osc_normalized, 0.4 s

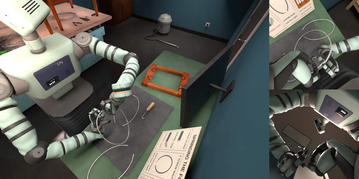R 402 -10 286, 60 23 76, -77 -7 63, 0, tips 16 32 91, 17 42 92, 6 38 53. L 394 16 275, -84 -23 -50, -50 -4 86, 0, tips 15 -32 91, 16 -42 92, 6 -38 52. Base. Camera 720 -182 834, -37 54 -76, 82 58 1

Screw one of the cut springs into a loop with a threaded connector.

[-0.190, 0.030, -0.004, -0.038, -0.436, 0.034, 1.00, 0.003, 0.011, -0.004, 0.005, -0.010, -0.002, 0.000, 0.000, 0.000, -0.180, 0.025, 0.001, -0.013, 0.044, 0.032, 1.00, 0.000, 0.000, 0.000, 0.000, 0.000, 0.000, 0.000, 0.000, 0.000, 0.000, 0.000, 0.000]
